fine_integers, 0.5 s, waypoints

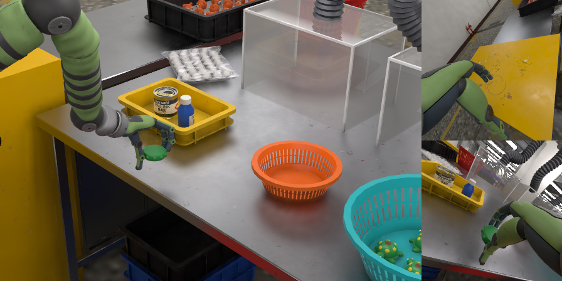R 409 -710 810, 19 -26 -94, 57 -76 33, 72, tips 15 -2 145, 23 85 144, 6 86 144. L 632 -20 1036, 0 0 -100, -100 0 0, 118, tips 15 27 141, 23 -110 144, 6 -110 144. Camera -1136 -873 1738, 87 1 -50, 1 -100 1
40934,-70955,81013,26765,8883,1444,7235,1506,-154,14522,2325,8541,14374,608,8620,14383,63172,-2048,103649,-22216,22212,42,11810,1511,2746,14094,2315,-11016,14384,611,-11026,14370

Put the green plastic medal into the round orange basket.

39850,-78099,86256,26193,10459,-572,5699,1527,821,14731,2275,7687,14280,601,8093,14288,63170,-2046,103657,-22216,22212,18,11810,1511,2746,14094,2315,-11016,14384,611,-11026,14370
